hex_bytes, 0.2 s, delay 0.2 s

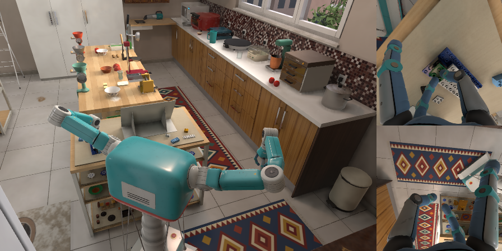R 455 972 1061, 0 100 1, -94 0 33, 18, tips 0 -16 123, 95 0 110, 0 16 123, -96 0 108. L -595 1127 1382, -5 100 6, -90 -2 -43, 8, tips 0 10 123, 86 0 116, 0 -11 123, -87 0 116. Base. Camera 1202, 2 56 83, 100 -4 0

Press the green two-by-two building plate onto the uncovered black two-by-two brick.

800800800800800800D948008008008008008008008008008008008007FF80182A800800800FFF800800800800800800800800800800800800800800800
